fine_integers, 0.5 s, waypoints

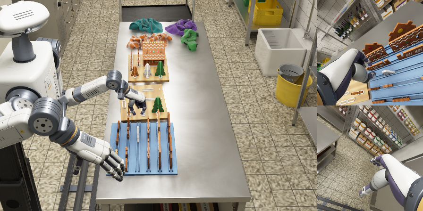R 365 -507 1430, 0 0 -100, 100 0 0, 96, tips 15 -12 123, 21 106 124, 4 106 125, -13 107 122, -28 104 102. L 438 288 1022, 1 1 -100, -98 -18 -1, 11, tips 15 -29 124, 16 -65 125, 6 -44 74, -10 -40 66, -22 -39 60. Base. Camera 511 -1254 2189, 1 81 -59, 100 -1 1
36521,-50712,142969,-22212,-22215,-5,9600,1492,-1203,12306,2112,10565,12424,394,10633,12532,-1255,10669,12163,-2814,10436,10223,43806,28824,102178,-24094,19988,14,1058,1488,-2861,12409,1558,-6488,12498,646,-4351,7413,-963,-4034,6561,-2169,-3939,5954,0,0,0

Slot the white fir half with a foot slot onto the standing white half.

36537,-50701,142967,-22214,-22215,2,9600,1492,-1200,12307,2113,10562,12425,393,10631,12533,-1256,10666,12164,-2814,10435,10224,43630,28214,93818,-22325,22085,18,1020,1502,-2855,12407,1547,-6516,12498,611,-4351,7455,-962,-4035,6570,-2156,-3940,5962,-1,-3,-3
